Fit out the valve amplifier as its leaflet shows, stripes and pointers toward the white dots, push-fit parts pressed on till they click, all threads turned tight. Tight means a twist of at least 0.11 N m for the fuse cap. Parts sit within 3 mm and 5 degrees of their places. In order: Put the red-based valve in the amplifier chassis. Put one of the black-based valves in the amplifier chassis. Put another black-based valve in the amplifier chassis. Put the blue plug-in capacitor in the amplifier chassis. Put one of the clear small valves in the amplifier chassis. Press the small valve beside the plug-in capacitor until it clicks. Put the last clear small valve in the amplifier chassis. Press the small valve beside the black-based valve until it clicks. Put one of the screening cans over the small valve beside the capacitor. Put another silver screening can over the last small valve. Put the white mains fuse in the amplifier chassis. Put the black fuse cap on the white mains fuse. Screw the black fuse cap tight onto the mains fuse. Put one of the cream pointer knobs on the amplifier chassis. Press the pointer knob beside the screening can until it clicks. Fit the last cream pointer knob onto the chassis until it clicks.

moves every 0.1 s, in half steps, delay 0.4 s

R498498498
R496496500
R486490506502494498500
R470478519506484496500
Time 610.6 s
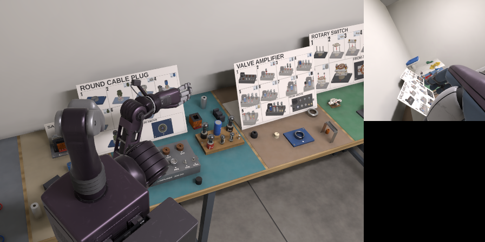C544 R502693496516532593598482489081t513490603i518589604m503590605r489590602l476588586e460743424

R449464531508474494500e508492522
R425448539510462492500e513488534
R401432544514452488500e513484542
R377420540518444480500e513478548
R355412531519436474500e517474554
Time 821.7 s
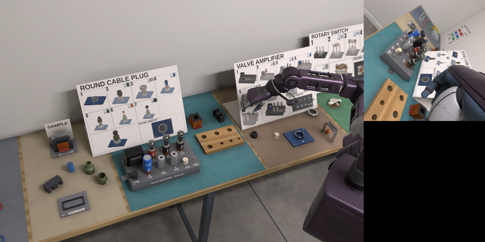C544 R578735516484596521403489477022t513515605i513564605m505537562r492534555l482533550e670699500

B483455524
B484459521
B486464518
B488469516
B490474514
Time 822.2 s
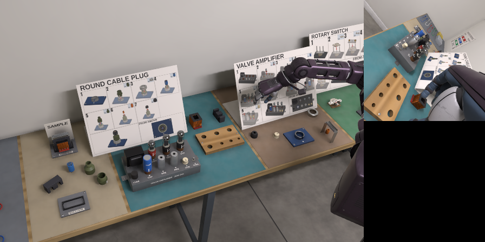C544 R590735528481596519406488467022t513515605i513564605m505537562r492534555l482533550e684698522

B492479511
B494484508
B496490505
hold
hold
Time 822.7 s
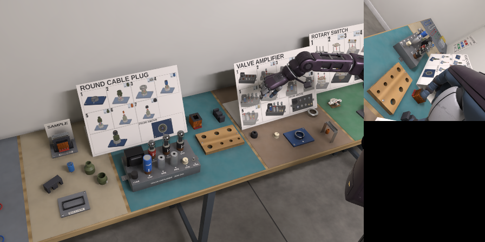C544 R596735536480596518408488461022t513515605i513564605m505537562r492534555l482533550e691698537

hold
R504506494500498498500
R514516490498494496500
R524528480496488492500
R529538471494482488500
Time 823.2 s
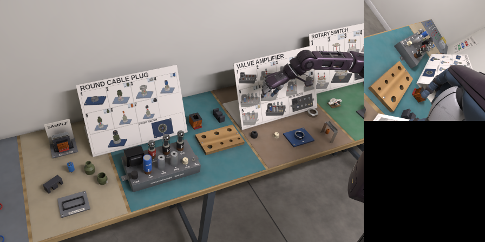C544 R598735537480596518409489460022t513515605i513564605m505537562r492534555l482533550e693698540

R537550461492476486500
R545562453492472484500
R553570449492468482500
R555572447494466484500
R555572445496468488500
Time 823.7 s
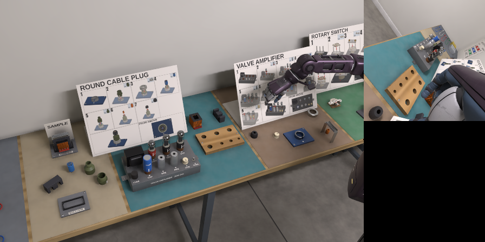C544 R603741533485598513413493452022t513515605i513564605m505537562r492534555l482533550e694700540

R557576445498468490500
R553580457498466494500
R544580477498466496500
R516566522498476496500
R487546562500488498500
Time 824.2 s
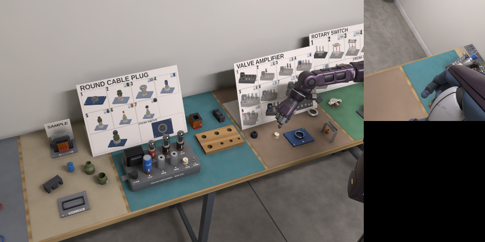C544 R617760519495600505430500429022t513515605i513564605m505537562r492534555l482533550e698704539

R471528577
R471516567
R481508546
R489504528
R494502512
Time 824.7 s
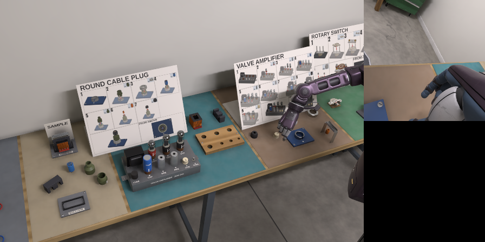C544 R622777523497600502446501416022t513515605i513564605m505537562r492534555l482533550e695706540

hold
hold
R500498498
hold
hold
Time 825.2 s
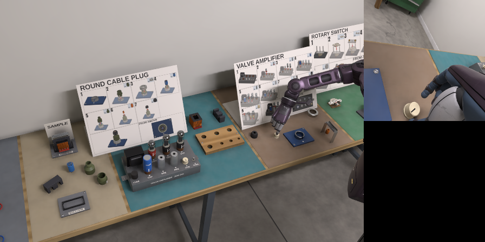C544 R618779533497600503446501416022t513515605i513564605m505537562r492534555l482533550e688707541

R498502498498502498500
R496506498498504496500
R494518496496506496500
R494526496496506496500t500506500i500495500
R496528496
R498522498t500506500
R500512498t500505500i500495500
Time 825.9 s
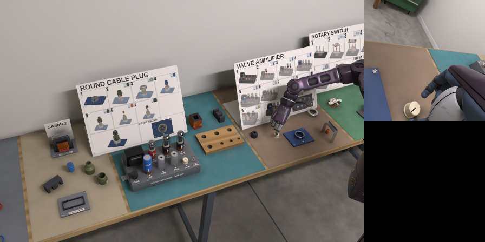C544 R618780533499600502444501417022t513515605i513564605m505537562r492534555l482533550e687707542

Rt500505500i500495500
Rt500504500i500495500
Rt500504500i500495500
Rt500504499i500496499
Rt501508497i501492497m500500498r500500498l500500499
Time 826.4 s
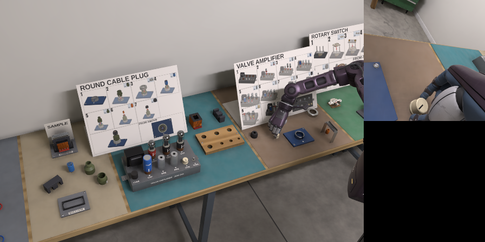C544 R617785533500600500443500418012t513522605i513558605m505537562r492534555l482533550e684708542

R500500498t501513496i502488496m500500497l501500498
Rt501512496r500500497
Rm500500497l501501498
Rr500500498l501500498
Rt501509498i500491498m500500497r500500498l500500498
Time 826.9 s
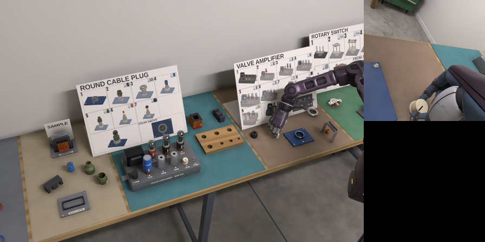C544 R617785533500600500443500418008t513525604i513555605m505537561r492534555l482533549e684708542

R500494498t501504499i500496499r500500498l500500498
R500484498m500500498r500501498
R494472494500504500500l500501499
R482466488500510500500
R466468481500520500500
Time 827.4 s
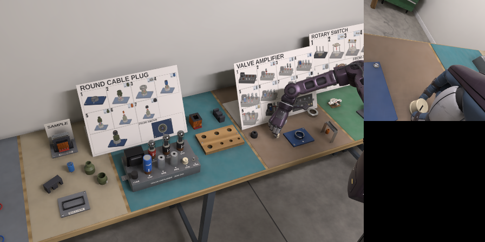C544 R617785533500600500443500418008t512525604i513555605m505537557r492533551l483533546e684708542

R447478473500528500500
R437486467500534500500
R431488463500536500500
R431486463500538500500t501506499i500495499m500500501
R431486463500538500500
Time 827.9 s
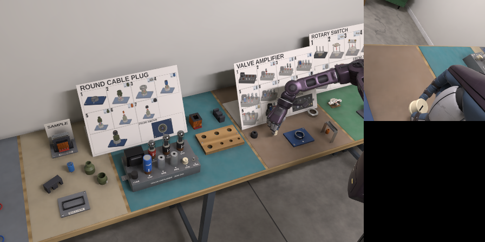C544 R612778530500600500435500424009t512525604i513555605m505537555r492534550l482534545e685707542

R431486463500538500500t502507498i501493498r499501500e446484497
R431488463500538500500t502505499i501494499m500501499r499501499e444490495
R431488463500540502500t501504499i501495499e444500493
R431486463500540502500t500505499i500494499
R433488463500540500500t500507498i501493498
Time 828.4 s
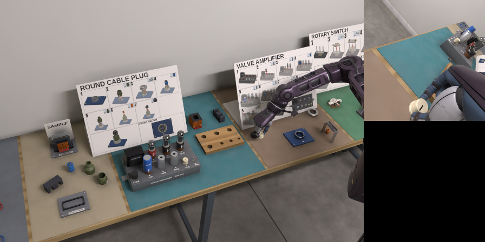C544 R594775522501600500414501450008t513525604i513555605m505537556r492534550l482534545e674704542

R431488463500540500500i501492498l500500499
R431486463500538502500t501508498m500500499r500501499l500501499
R431486463500538502500t501507498i501494498
R433486463500538500500t501508498i501492498
R431486465500540500500t501505499i500496499
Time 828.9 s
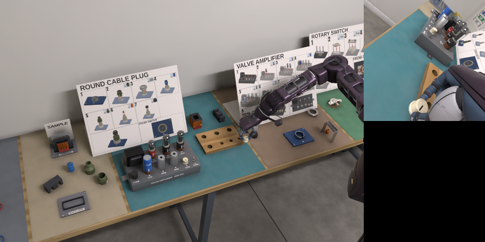C544 R576772512501600500402501482009t513525604i513555605m505537555r491535549l482534545e658702540

R431488463502540500500i500495499m500500501r500499501e423500456
R431488463502538502500l500499501e423498450
R433486463502538502500t501506498i501493498
R433486463500538500500t501505499i501495499
R433486463500538500500t501506499i501494499
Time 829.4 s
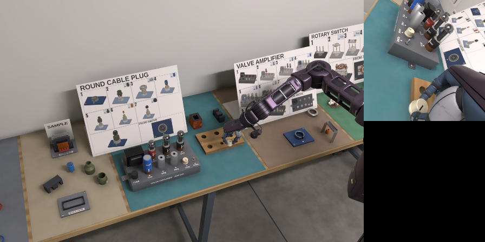C544 R558769504501600499401501517009t513525604i513555605m505537554r491536548l482535544e639704533

R431488463500538502500t501507498i501493498
R433488465502536502500t501508498i501491498m500500499r500501499l501501499
R435488465502536500500t501509498i502490497r500501498e436500407
R441490467502532500500t501511497i502489497e444498403
R449496471502528502500m500500499l500500499
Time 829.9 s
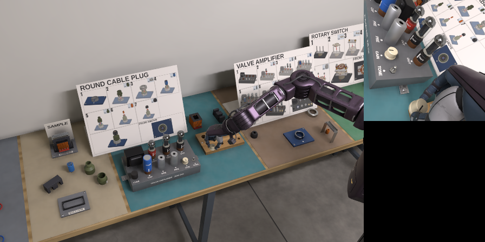C544 R540766495501600500413501549009t513525604i513555605m505537555r491535549l482534545e620704517

R466506479500520502500
R484516490
R496516498502504500500t501509497i501491497
R500508500t501505499i500495499
Rt501504499i500496499m500500501r500500501l500500501
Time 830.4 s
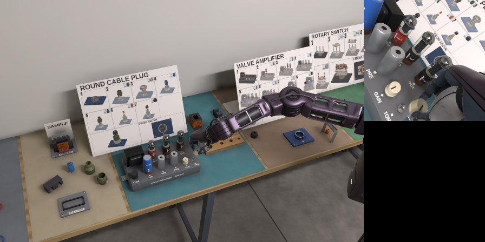C544 R525765487501600500431501572008t513525604i514554605m505537553r492536548l482535543e605706494

R502498498500500502500m500500502
R502498498r500499502
Rm500500502l501499501
hold
hold
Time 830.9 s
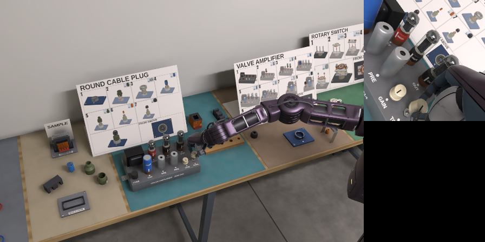C544 R523767486501600500433500574009t513525604i513555605m505537554r492536548l482535544e603709488

hold
R504498498
hold
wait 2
R500500498500502500500
R500504498502514500500
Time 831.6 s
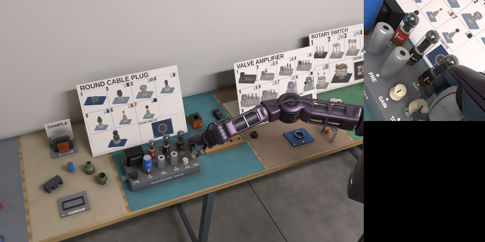C544 R523767486500600500433500574009t513525604i513555605m505537556r492535550l482534545e603709489

R498508500504524500500e489524460
R498510498504520500500e493526464
R500510498e498520482
R502510498e500514494
R502510498e500512496
R502510498
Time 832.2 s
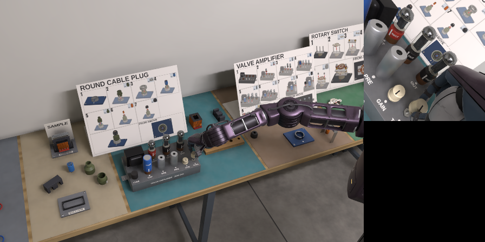C544 R523768487501600501441499581009t513525604i513555605m505537556r492535550l482534545e602711485

R502510498
R502510498i500494498
R500510500t500506499
R502506498
R502502498i501495499
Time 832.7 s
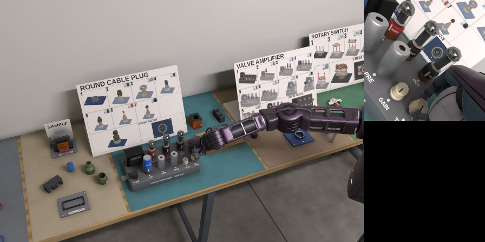C544 R523771487501600502443499582009t513525604i513555605m505537556r492535550l482534545e602715483

Rm500500499r500501499l500501500
hold
hold
R502502500t500503499i500497499
Rt500501500i500499500m500500501r500499500l500499500
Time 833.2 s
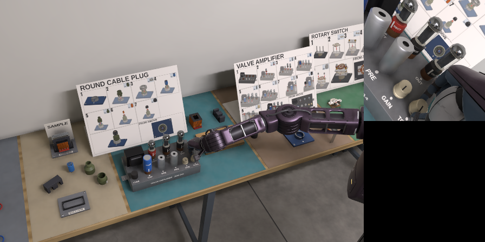C544 R523773486501600502443499582009t513524605i513554605m505537556r492535550l482534545e602716482

R502502500t500498500i500502500
Rt500496500i500504500
Rt500495500i500505500
Rt500495500i500503500r500500501
R502488496t500497500i500502500m500499503r500499502l501500503
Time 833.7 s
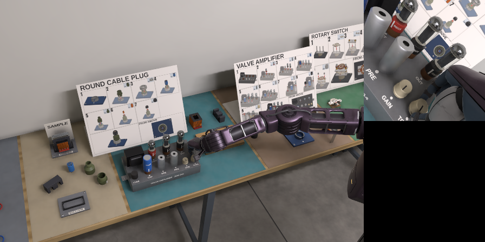C544 R523773486501600502443499582010t512524605i513555605m505537555r492535549l482534545e602716482

R502478496m500500504r500498503
R508474490m500500505r500498503l500500503
R514476480r500500502l500500502
R516484476m500500503r500500502
R516494480l500500501
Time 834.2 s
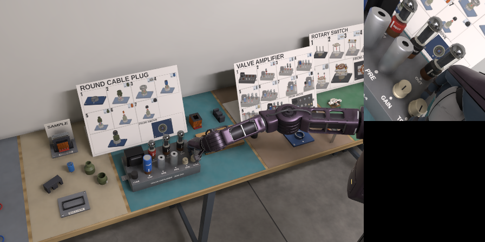C544 R523772487501600502443499582017t512518605i513560605m505537557r492534550l482533546e602716482

R510500488l500500501
R504500494r500501501
hold
Rr500501501
Rl500499501
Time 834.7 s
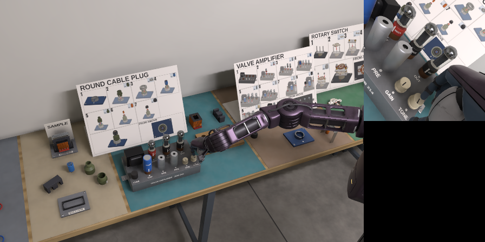C544 R526769482500600502443499582018t512518605i513560605m505537562r492533554l482533549e603713486

R498498502
R494498510
R488502516
R486510516
R490518512t500505500i499496500
R496520506
R500516500t500505500i500496500
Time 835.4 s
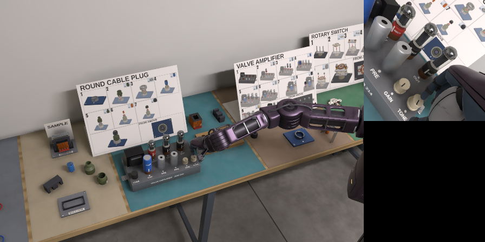C544 R525769484501600502443499582018t512518605i513560605m505537562r492534555l482533550e603713486

Rt500505500i500496500
Rt500504500i500496500
Rt500504500i500498500
Rt500502499i500498499
Rt501506498i501493498m500500499r500500499l501500499
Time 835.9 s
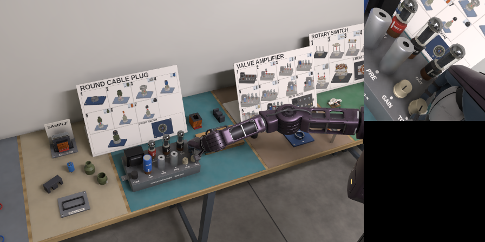C544 R523773486501600502443499582011t512523605i512557605m505537562r492534555l482533550e602716482

Rt501510497i502489497m500500497r500500497l501500498
Rt501511497i502488497
Rt501511497m500500497l501500498
Rm500500497r500500498l501500498
Rr500500498
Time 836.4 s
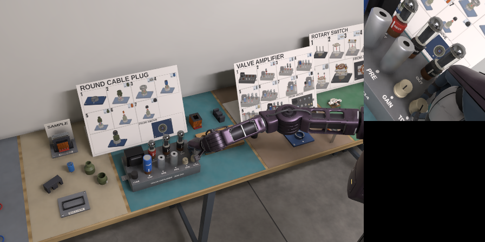C544 R523773486501600502443499582008t513526604i513555605m505537562r492534555l482533550e602716482

R502498498500502500500m500500497r500500498l500500498
R500498498500516500500
R500500498500526500500m500500498r500500498l500500498
R502500496500522500500m500500498r500500498
Rt501509498i501492498
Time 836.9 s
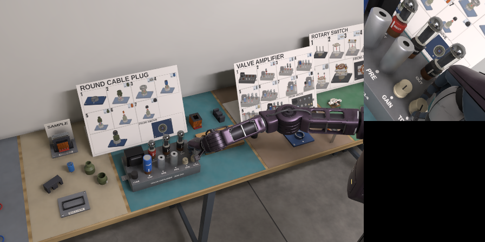C544 R523773486501600502443499582007t513526604i513554605m506537557r492534551l483533547e602716482

R502502498t500503499i500497499m500500501r500500501l500500501
R502504498t500499500i500501500
Rt500497500i500503500
Rt500495500i500505500
Rt500493500i500506500m500499502r500500502l500500501
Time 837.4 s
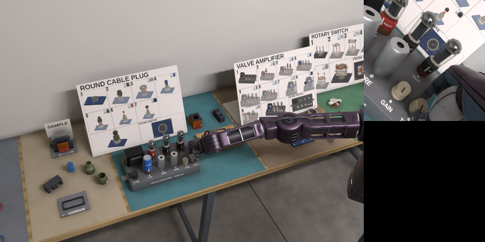C544 R523773486501600501455499589007t512526604i513554605m506537554r492534549l483533545e601717473

R502496500t501495500i500503500m500500505r500500503l500500503
R502488500r499500503
R502480498m500500504r499501503
R506474488r500500502l500500501
R512474480r500500502l500500501
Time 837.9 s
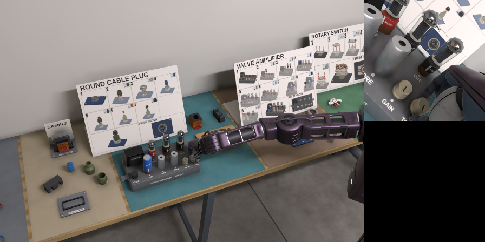C544 R523774486501600501455499589016t512520604i513561605m506536557r492533551l482533546e601718473

R514484478l500500501
R512496480
R508500486
hold
hold
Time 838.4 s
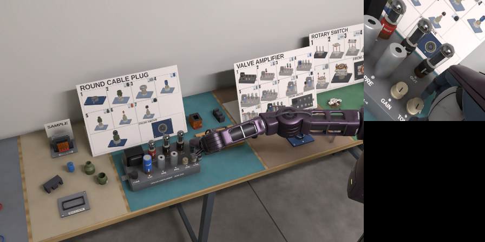C544 R524769484501600502455499589018t513518604i513561605m506536562r492534555l482533549e601715477

R502498498
hold
R502502498
R500506498
R500510498
R502512498
R502518498
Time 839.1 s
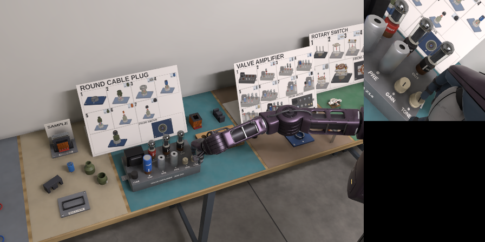C544 R526769481501600502455499589018t513518604i513561605m506536562r492534555l482533550e601714479

R502524498
R502528498
R502532496i500500501
R502534496
hold
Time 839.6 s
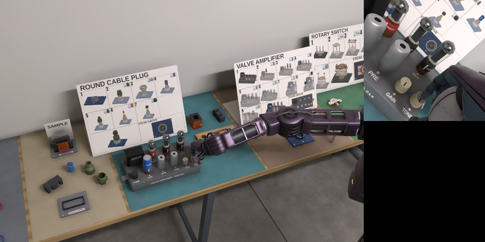C544 R525770482500600503455498589018t513518604i513560605m506536562r492534555l482533550e601715478

R502528498
R502518498
R502506498
R500494498
R502486498i501500501
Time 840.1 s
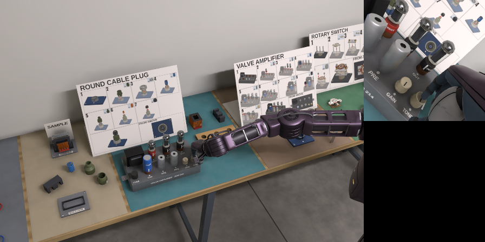C544 R525770482498600504455496589018t513518604i512561604m506536562r492534555l482533550e601716477

R502480498
R504484498
Ri500500499
hold
R500498498i499500499
